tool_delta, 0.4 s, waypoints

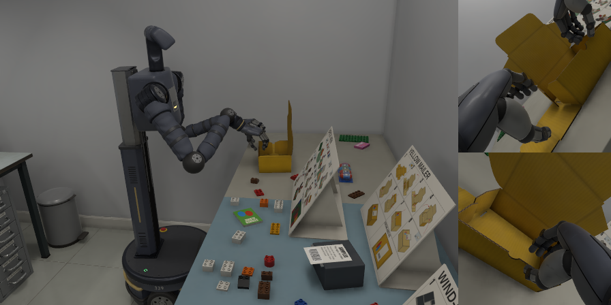R 114 628 1702, 21 98 -1, 98 -21 -4, 24, tips 16 29 123, 21 67 125, 4 68 124, -13 68 122, -27 70 109. L 119 645 1918, 60 72 -36, -48 68 55, 68, tips 15 -5 124, 21 -88 126, 4 -88 125, -13 -88 122, -28 -91 109. Base. Camera 726, -2 36 93, 100 5 0

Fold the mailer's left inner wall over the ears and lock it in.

R499489533500500499495t500500501i500497500m500495500r500496500l500496500 L505526516515498498501t500500500i500499500m500500500r500500500l500500500 B500500500
